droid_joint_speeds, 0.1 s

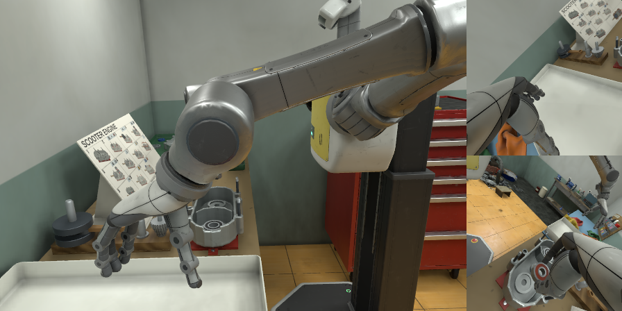R joints 69 34 -55 125 89 -71 -7, 442 75 919, 0 0 -100, -29 96 0, 22, tips 14 23 134, 17 75 135, 7 48 68, -11 47 60. L joints 42 119 -54 112 124 -37 -19, 486 588 969, 0 0 -100, -94 33 0, 104, tips 9 10 133, 25 -112 135, 6 -113 135, -11 -113 131. Torso joints 618. Base. Camera 367 969 1243, 2 -96 -30, -100 -1 -4

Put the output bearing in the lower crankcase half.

[-0.19, -0.03, -0.12, -0.03, -0.15, 0.10, -0.25, 0.93, 0.000, 0.000, 0.000, 0.000, 0.000, 0.000, 0.000, 0.000, 0.000, 0.000, 0.000, 0.000, 0.00, 0.00, 0.00, 0.00, 0.00, 0.00, 0.00, 0.00, 0.000, 0.000, 0.000, 0.000, 0.000, 0.000, 0.000, 0.000, 0.000, 0.000, 0.000, 0.000, -0.001, 0.000, 0.000, 0.00]
